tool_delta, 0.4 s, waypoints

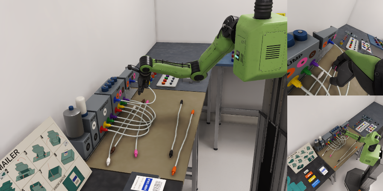R -63 737 1593, -23 97 -6, 16 10 98, 27, tips 15 26 124, 24 67 125, 6 68 125, -10 40 66. Base. Camera 1720, -3 43 90, 100 6 0

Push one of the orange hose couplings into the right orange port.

R397547496482491459499t500500500i500500500m500500500r500500500 B500500500
